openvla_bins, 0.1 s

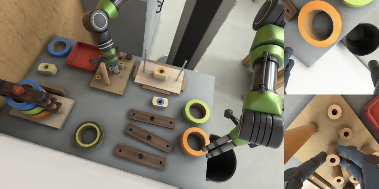R -142 -117 749, -8 39 92, -59 -76 27, 12, tips 0 -15 146, 12 14 147, -12 14 147. L 290 177 570, -17 53 83, 90 -27 36, 126, tips 0 75 145, 12 -74 147, -12 -74 147. Base. Camera 1521, 6 -42 -91

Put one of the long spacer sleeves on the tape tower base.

128 128 128 128 128 128 0 128 129 127 128 127 128 128 127 128 128 128 128 128 128 128 255 128 128 128 128 128 128 128 128 128 128 128 128
